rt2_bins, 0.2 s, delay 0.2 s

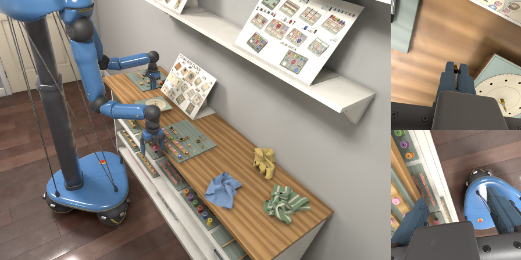R 340 -474 903, 0 0 -100, -98 -21 0, 88. L 481 174 879, 0 0 -100, 48 -88 0, 8. Base. Camera 119 -1501 1862, 31 73 -61, 94 -32 10

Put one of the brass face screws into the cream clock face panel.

0 128 128 128 128 128 128 16 138 95 128 128 129 158 255 128 128 128
